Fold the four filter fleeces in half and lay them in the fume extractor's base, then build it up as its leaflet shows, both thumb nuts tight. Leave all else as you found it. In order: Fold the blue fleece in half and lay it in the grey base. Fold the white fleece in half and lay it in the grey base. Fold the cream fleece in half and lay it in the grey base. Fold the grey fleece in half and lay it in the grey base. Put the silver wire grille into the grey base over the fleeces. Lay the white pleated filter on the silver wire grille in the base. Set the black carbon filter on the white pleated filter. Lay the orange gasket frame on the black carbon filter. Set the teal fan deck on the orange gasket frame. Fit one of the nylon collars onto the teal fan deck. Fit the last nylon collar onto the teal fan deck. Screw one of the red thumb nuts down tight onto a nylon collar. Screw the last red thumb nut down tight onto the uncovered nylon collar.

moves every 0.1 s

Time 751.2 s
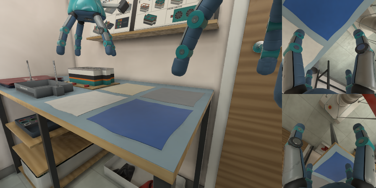C515 R524500271500600499422501562126t500427623i572500623m500572623r428500623e589449241 L466492336500600501578501438126t500573623i573500623m500427623r427500623e397452323 E539515

R500499499 L500499499
B500500505
B500500517
B500500534
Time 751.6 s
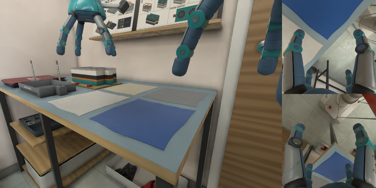C515 R523500271500600499421501561126t500427623i572500623m500572623r428500623e589449240 L465492336499600501579501439126t500573623i573500623m500427623r427500623e396452323 E539515

R497498499 L497498499 B500501549
B500503559
L499499500 B500504567
L499499500 B501506570
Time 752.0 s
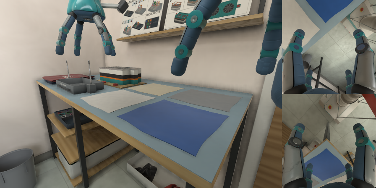C515 R522502274500600499420501560126t500427623i572500623m500572623r428500623e589451243 L463494338500600501580501440126t500573623i573500623m500427623r427500623e396454325 E539515

B501508565
B500510555
B500512544
R500499500 B500514532
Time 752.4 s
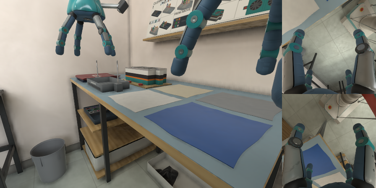C515 R525503275500600499422501563126t500427623i572500623m500572623r428500623e590452243 L468495340500600501577501437126t500573623i573500623m500427623r427500623e398455328 E539515

B500515516
R501499499 L502499500
hold
hold
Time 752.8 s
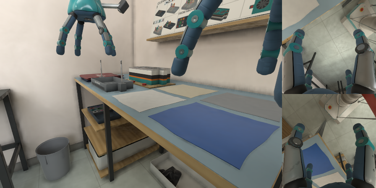C514 R523499273500600499423501563126t500427623i572500623m500572623r428500623e588448242 L466491339500600501577501437126t500573623i573500623m500427623r427500623e397451327 E539515

hold
hold
hold
hold
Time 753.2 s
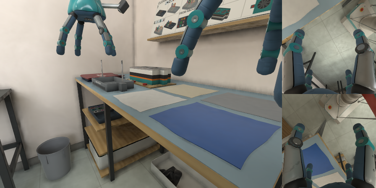C514 R523499273500600499423501563126t500427623i572500623m500572623r428500623e588448242 L466491339500600501577501437126t500573623i573500623m500427623r427500623e397451327 E539515

hold
L500499499
B500500500
Li503500499r497500499
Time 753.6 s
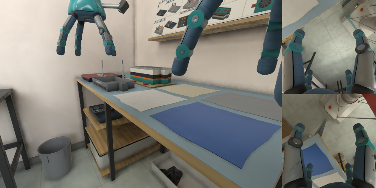C514 R523499273500600499422501563126t500427623i572500623m500572623r428500623e588448241 L466491339499600501577501437126t500573623i573500623m500427623r427500623e396451326 E539515

Li510500495r490500495
L501499501i515500492r485500492
R502500501 Li514500492r486500492
L500498499i511500493r489500493
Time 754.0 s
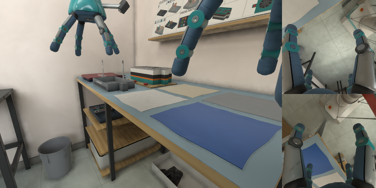C514 R523499273500600499423501563126t500427623i572500623m500572623r428500623e588448241 L467491339500600501577501437126t500573623i587500616m500427623r413500616e397451327 E539515

L500498498i510500492r490500492
Li508500493r492500493
L500499500i506500495r494500495
L498498499
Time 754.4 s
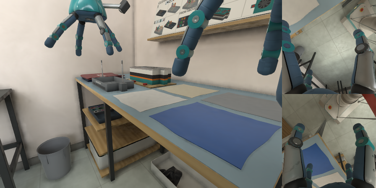C514 R523499273500600499423501563126t500427623i572500623m500572623r428500623e588449241 L467491339500600501577501437126t500573623i595500609m500427623r405500609e397451327 E539515

Ri503500499r497500499
Ri510500495r490500495 L498499499
R499499500i512500494r488500494
Ri518500489r482500489
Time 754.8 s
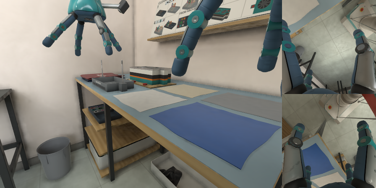C514 R523499273500600499423501563126t500427623i579500620m500572623r421500620e588449242 L466491339500600501577501437126t500573623i596500608m500427623r404500608e397451327 E539515

Ri514500490r486500490
Ri511500492r489500492
Ri507500494r493500494
hold
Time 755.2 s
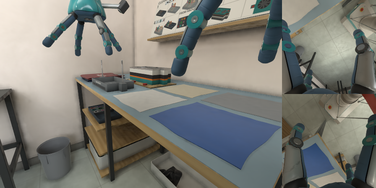C514 R523499273500600499423501563126t500427623i595500610m500572623r405500610e588449242 L466491339500600501577501437126t500573623i596500608m500427623r404500608e397451327 E539515

Rt500503500m500498500 Lt500497500m500503500
R502500501500503500500t500511500m500489500 L503500500500503500500t500489500m500511500
R505501504500507500500t500512500m500488500 L507502502500507500500t500488500m500512500
R508503509500511500500t500511500m500489500 L513506504500511500500t500489500m500511500
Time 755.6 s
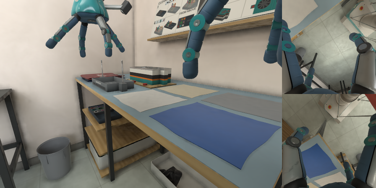C514 R525500274500600499427501568110t500438623i596500608m500562624r404500608e588449241 L469492340500600501573501431110t500562623i596500608m500438624r404500608e398452328 E539515

R510505512500515500500t500508499m500490499 L518508505500514500500t500492500m500511500
R512506512500517500500t500506500m500489500 L520509506500517500500t500494500m500511500
R512506512500517500500t500505500m500489500 L520509506500518500500t500495500m500511500
R511506512501517500500t500505500m500488500 L520509506500517500500t500495500m500511500
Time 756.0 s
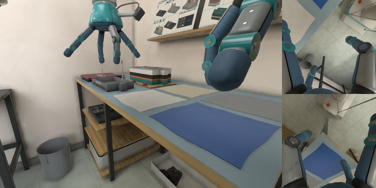C514 R529503279500600499444501583093t500445623i596500608m500552623r404500608e590450241 L476496342499600500556501417093t500555624i596500608m500448623r404500608e406456334 E539515

R511506512501517500500t500506500m500489500 L520509506500517499500t500494500m500511500
R512506513500517500500t500507500m500489500 L520509505500517499500t500493500m500511500
R512506513500517500500t500508500m500488500 L520508505500517500500t500492500m500512500
R511507512500517500500t500508500m500488500 L520508506501517500500t500492500m500512500
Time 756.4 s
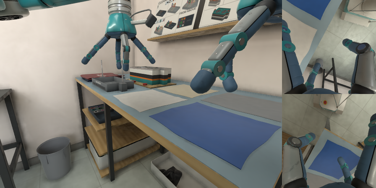C514 R535506286500600499470501595070t500454623i596500608m500538624r404500608e591452240 L486501345500600500530500405070t500546624i596500608m500462624r404500608e415461339 E539515

R512506512500517500500t500508500m500488500 L521508506501517500500t500492500m500512500
R511506512500517500500t500511500m500494500 L520509506500517499500t500489500m500506500
R512506512500517500500t500512500m500494500e500500500 L520509506500517499500t500488500m500506500
R511506512500517500500t500512500 L520509505500517500500t500487500
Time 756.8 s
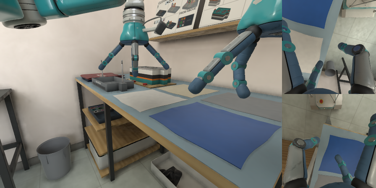C514 R540509291500600499495501600049t500466623i596500608m500529624r404500608e592453240 L495505348500600500505500400049t500534624i596500608m500471624r404500608e423465342 E539515

R512505512501517500500t500504499i500500501m500491498r500500501 L520508505500517500500t500495498i499500501m500510497r501500501
R511506512501517500500t500502500m500499500 L520508506500517500500t500497500i499500500m500501500r501500500e520504504
R511506512500517500500t500505499m500494498 L520509506501517499500t500498500i499500500r501500500
R511506512500517499500t500512496i496500504m500487494r504500504 L520509506501517499500i501500500m500497501r499500500
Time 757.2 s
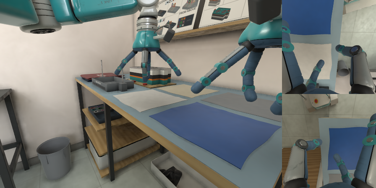C514 R545513297499600499521501598038t500472623i596500609m500523622r404500609e592454241 L505510351500600501479501402040t500528623i595500609m500474623r405500609e432467344 E539515

R512506512500517499500t500501500i500500499m500502500r500500499 L520509505500517500500t500498500
R512506513500517500500t500499501i501500499r499500499 L520508506500517500500i501500500r499500500
R512506512500517500500i502500498r498500498 L520508506500517500500
R511506512501517500500 L520509506500517499500
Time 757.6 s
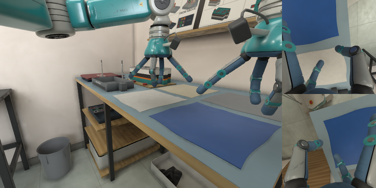C514 R551516302500600499545501589038t500473623i596500608m500525622r404500608e591457242 L513514354500600500455500411040t500527623i597500608m500474623r403500608e441470345 E539515

R511506512501516500500 L520509505500517499500
R511506512500516500500 L520509505500517500500
R511506512500517500500 L520508506501516500500
R512507512500517500500 L520509506501517500500
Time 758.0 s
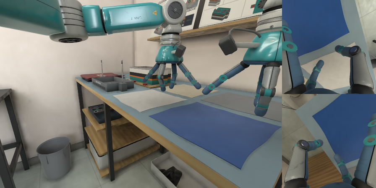C514 R556519308500600500566500575039t500473623i596500608m500526623r404500608e590459243 L522518356500600500434500425040t500527623i596500609m500474623r404500609e451473344 E539515

R511509513500517500500 L520511505500517500500
R510517514500512500500 L520519504500512499500
R510525514501506499500e491513507 L519526504500506499500
R508526512501502499500 L515527503
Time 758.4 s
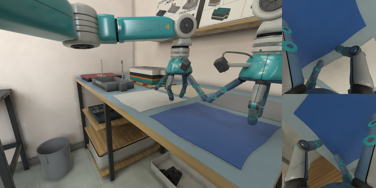C514 R561528314500600500576500564039t500473623i596500608m500526623r404500608e586464246 L531528358500600499423500436040t500527623i596500609m500474623r404500609e460477342 E539515

R505521510500501500500 L511521501501501500500
R502513505 L505513500
R500504501 L501504499
R500499499
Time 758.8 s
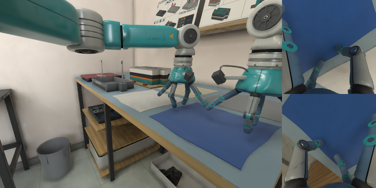C514 R562533316500600500577500564039t500473623i596500608m500526623r404500608e584469248 L533533358500600500423500436040t500527623i596500609m500474623r404500609e463480341 E539515

hold
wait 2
R499498499
R499497499 L499497499
hold
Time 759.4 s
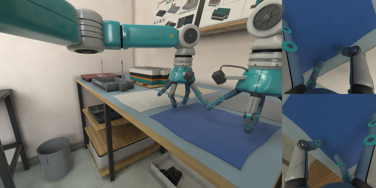C514 R562533316500600500577500564039t500473623i596500608m500526623r404500608e584469248 L533533358500600500423500436040t500527623i596500609m500474623r404500609e463480341 E539515

hold
R499498499
hold
R499500499
R500503500 L500503499
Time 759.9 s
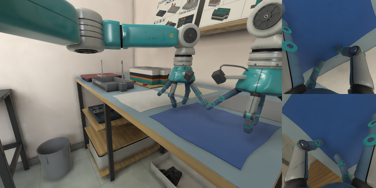C514 R562533316500600500577500564039t500473623i596500608m500526623r404500608e584469248 L533533358500600500423500436040t500527623i596500609m500474623r404500609e463480341 E539515

R500507500 L500507499
R499508499 L499508500
R499507499 L499506500
R499504499 L499505499
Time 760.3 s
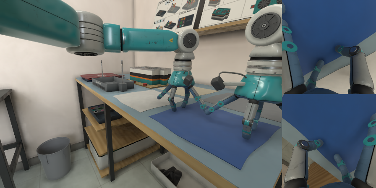C514 R562537316500600500577500564039t500473623i596500608m500526623r404500608e584471248 L533536359500600500423500436040t500527623i596500609m500474623r404500609e463482341 E539515

R500503499 L500503499
R500502500 L499503499
R500502500
R499502500 Lt500499500m500499500
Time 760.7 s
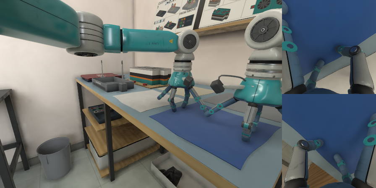C514 R562538316500600500577500564039t500473623i596500608m500526623r404500608e584472248 L533537359500600500423501436040t500527623i596500609m500474623r404500609e463482341 E539515

R500502500
R500503500 L500502499
L500502499m500499501
Rm500501501
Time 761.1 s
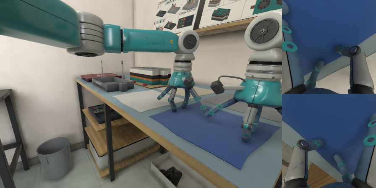C514 R562539316500600500577500564039t500473623i596500608m500526623r404500608e584472248 L533537359500600500423500436040t500527623i596500609m500473623r404500609e463482341 E539515

R500502500
hold
Rm500502501
hold
